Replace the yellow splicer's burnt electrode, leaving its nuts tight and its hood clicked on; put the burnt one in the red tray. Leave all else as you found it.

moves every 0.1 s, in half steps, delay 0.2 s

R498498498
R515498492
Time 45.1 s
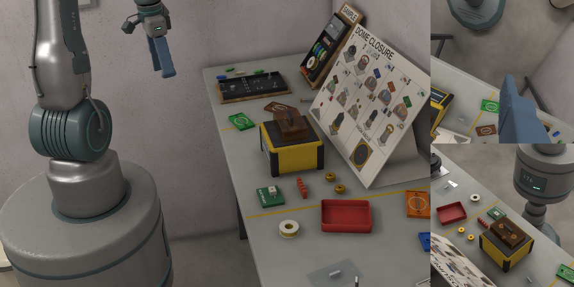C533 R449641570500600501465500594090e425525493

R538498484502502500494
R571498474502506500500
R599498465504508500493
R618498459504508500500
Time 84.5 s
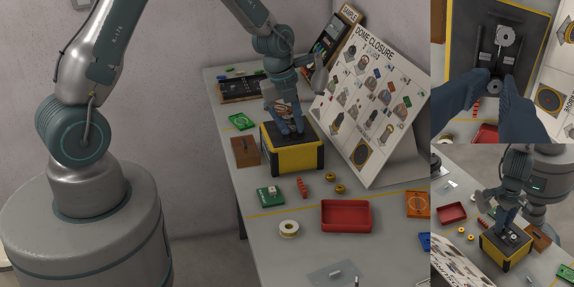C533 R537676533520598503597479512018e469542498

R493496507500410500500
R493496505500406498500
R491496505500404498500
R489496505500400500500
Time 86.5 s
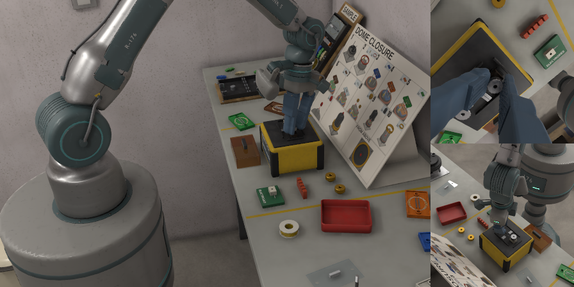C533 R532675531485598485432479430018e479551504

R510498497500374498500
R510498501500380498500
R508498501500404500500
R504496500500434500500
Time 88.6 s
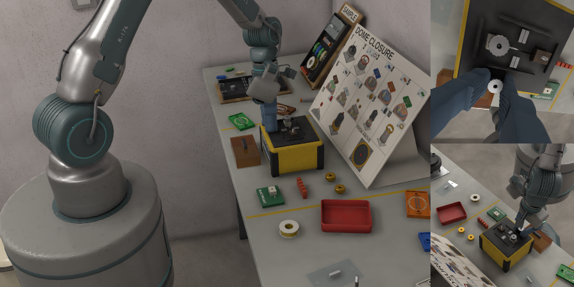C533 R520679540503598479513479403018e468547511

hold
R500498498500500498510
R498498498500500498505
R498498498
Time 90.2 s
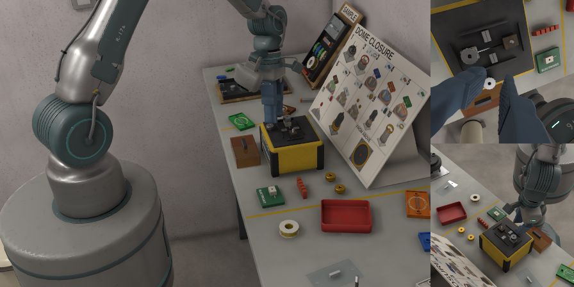C533 R522671539497597475441478422023e468546509

R507490489485606492500
R507492489482606496500
R505494491482606500500
R505494491484606502500
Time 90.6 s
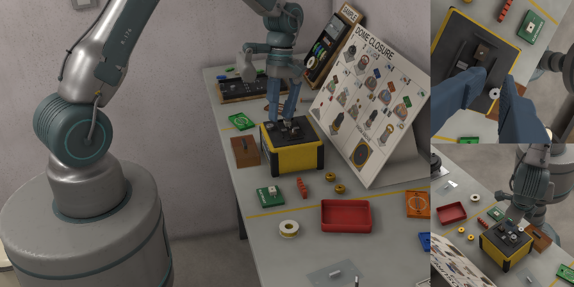C533 R523669537484595473405478476023e472549509

R507494493485606506500
R507494495485606508500
R506494497487606511500
R506494497490606513500
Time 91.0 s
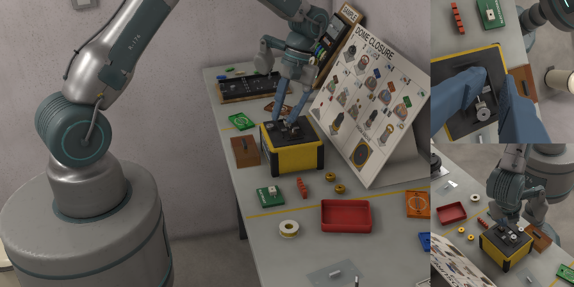C533 R525668536464591482416476549023e480554507

R506494497494606515500
R510496497496606518500
R512496499500606516500
R514496500502606516500
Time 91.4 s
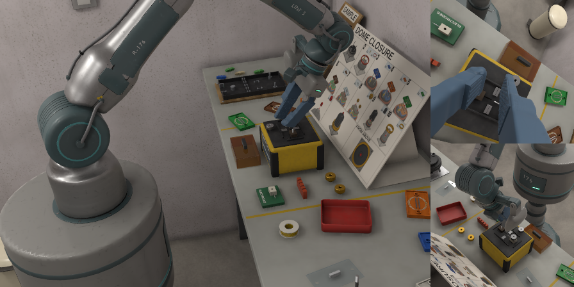C533 R527668536451586509475476594023e487557500

R516496500506606515500
R520498500509606513500
R522500499511606511500
R524500499513604510500
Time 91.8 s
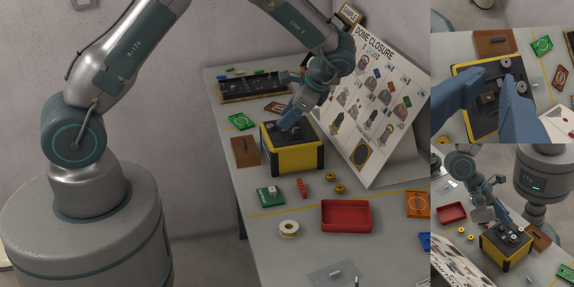C533 R530668536462580546548475584023e487553488

R523504497513598506500
R521508496514588504500
R510508497508556501500
R504502498
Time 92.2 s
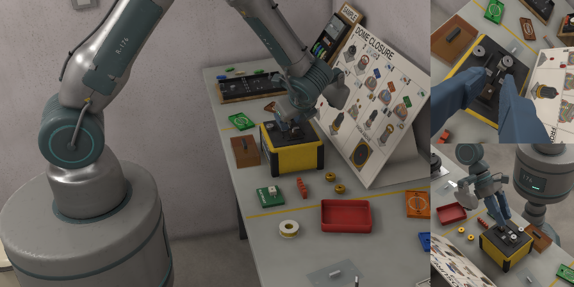C533 R535669535503572569594474523023e480544480

hold
R498498500500500500500
hold
hold
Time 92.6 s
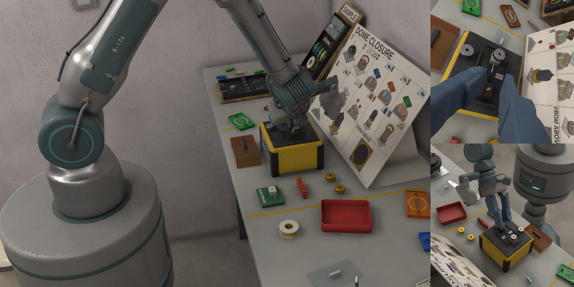C533 R536670535510572569596474513023e479544480

R496514502500500500495
R496532500
R496534500
R496522500
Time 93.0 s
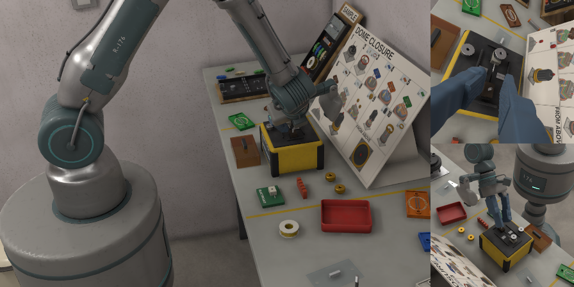C533 R536673535510572569596474512018e481545480

R496508500
R496502500
hold
R498498500500500500491
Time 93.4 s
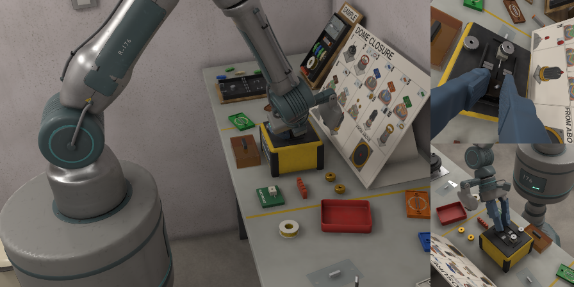C533 R536676535510572569596474512018e483547481

hold
hold
hold
hold
R498498500500500500494
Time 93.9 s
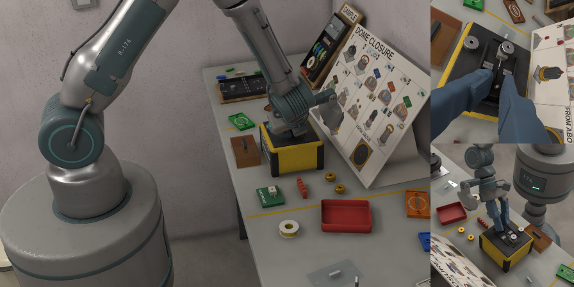C533 R536676535510572569596474512014e483547481

hold
hold
R498486500
R498472500500498500500
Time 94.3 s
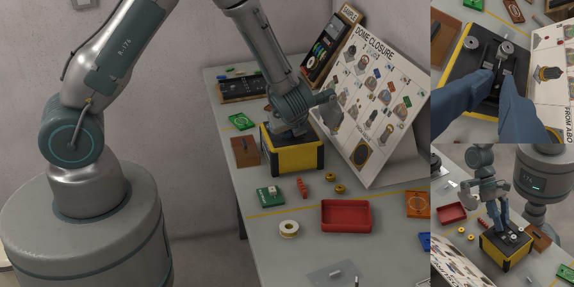C533 R536676535510571569596474512013e483547481

R498456496500494500500
R500454486500482500500
R507462459500452498500
R513476425500420498500
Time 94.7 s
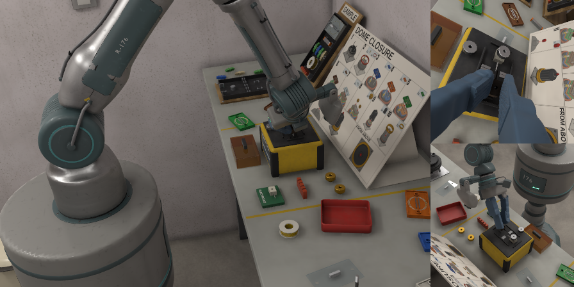C533 R536672535509572569596474514013e481545480

R515492405500398500500
R514502399500390502500
R511506403500388502500
R511506407500386502500
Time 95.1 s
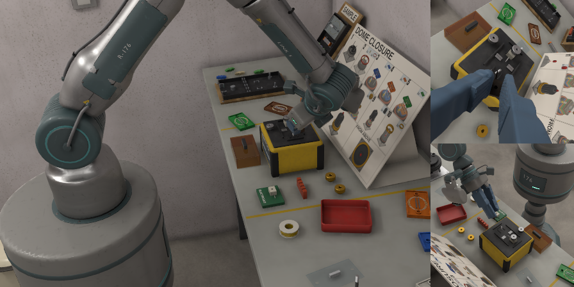C533 R538666522478572566578473556013e488550474

R513508409500386500500
R514510411500386500500
R517516409500386500500
R520520412500384500500
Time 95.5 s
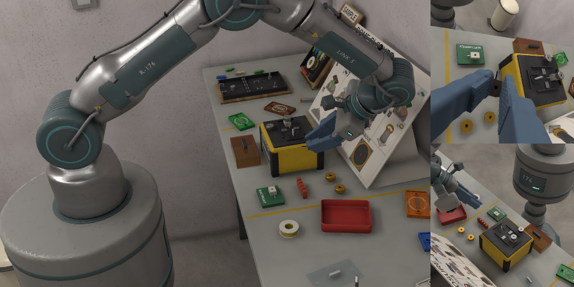C533 R541668503438572531516474595013e502569475

R522530412498384500500
R526540414498386500500
R525556424498388500500
R523568438500396500500
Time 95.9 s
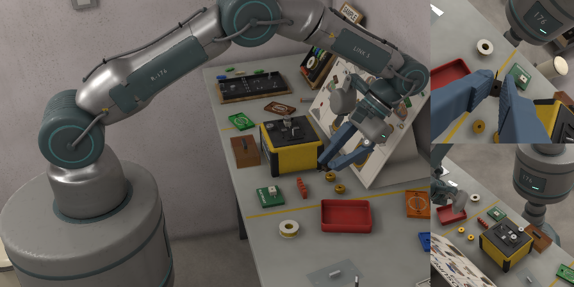C533 R546672485434572478444474579013e507578484

R514564463500420500500
R508548483500448500500
R502526496502472500500
hold
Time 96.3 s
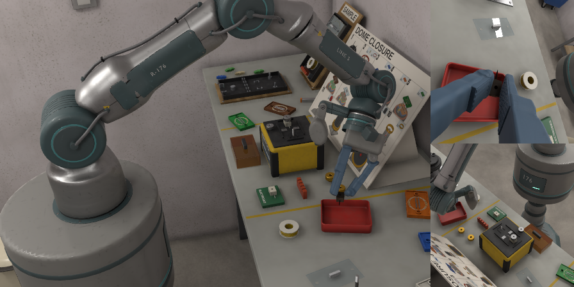C533 R551686472465571439406474523013e504577492

hold
hold
hold
hold
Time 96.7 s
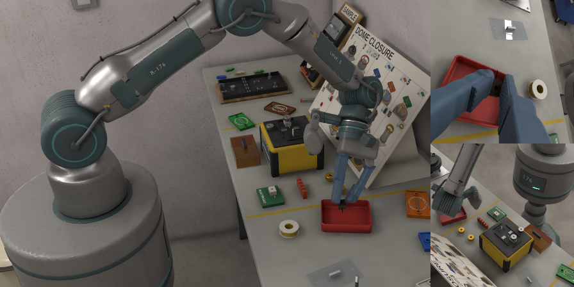C533 R551688471470572437405474515013e504576493

R498518500
R498536498498500498500
R498544498
R498538500
R498526500
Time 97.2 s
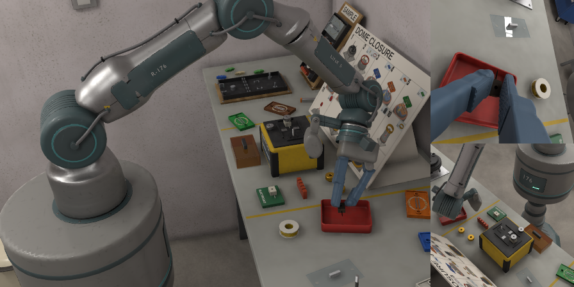C533 R551693471470571437405474515013e506581493

R498518500
R498506500
hold
hold
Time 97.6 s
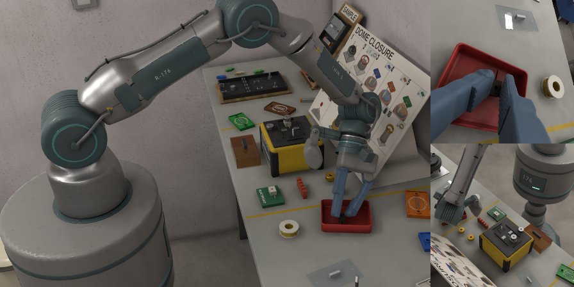C533 R552698471471571436405474515013e507583494

R498498500
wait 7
R498498500500500500510
R498498500500500500506
hold
hold
hold
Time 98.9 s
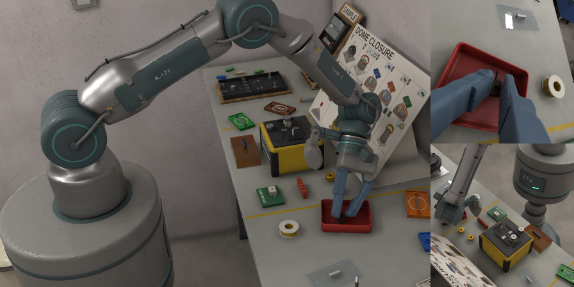C533 R552698471471571437405474515019e507584494

R496494500
R496488500
R496468500
R489452505504500498500
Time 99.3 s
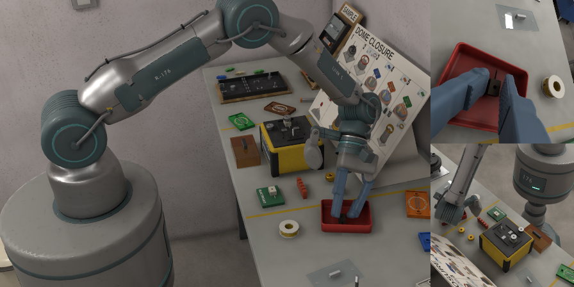C533 R551697471471572437405474515019e507583494

R465450526516498498500
R436462549533496496500
R413478568545492497500
R405492575555490498506
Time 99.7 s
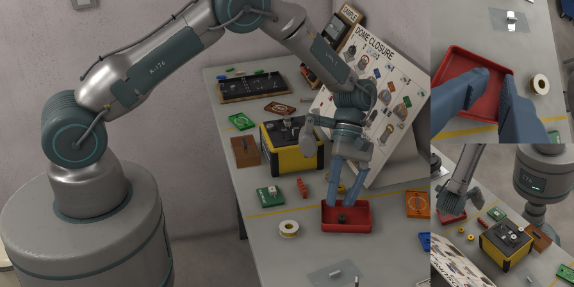C533 R545689476473578444404474511019e500570493

R402500579558490501500
R402502577558492503500
R409506572552494504500
R422508561544494505500
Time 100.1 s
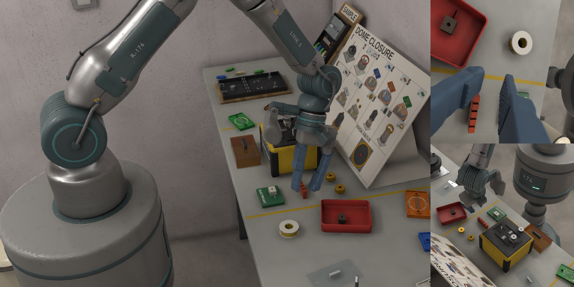C533 R526689491477594475404474494025e487552490

R445510544530496503500
R467510526518498502500
R485508510
R494502503
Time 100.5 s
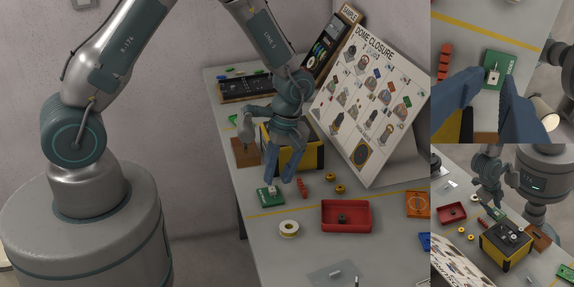C533 R515691500476597493404475485025e482548489

hold
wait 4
R498500500
hold
hold
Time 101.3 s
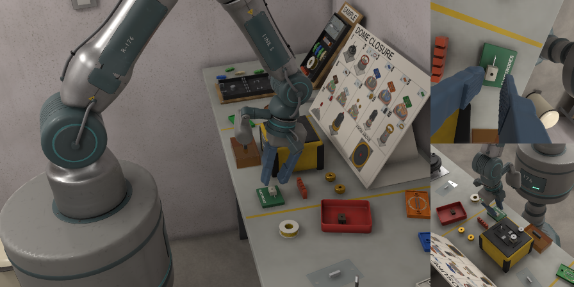C533 R514691501475597496404475485025e482548488

hold
R498512498
R500526498500500502493
R500532498
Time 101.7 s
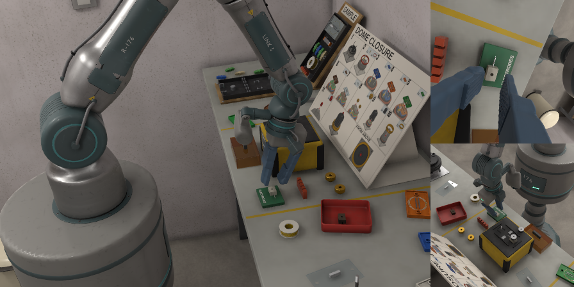C533 R514692501475597496404475485025e483548489

R500526500
R498518500
R498512500
R500506500
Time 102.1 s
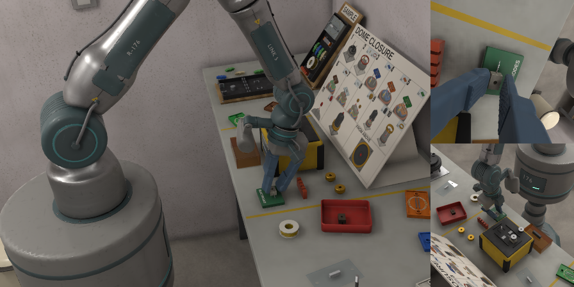C533 R514698501474596495405473485018e487552490

hold
hold
R498498500502500498491
hold
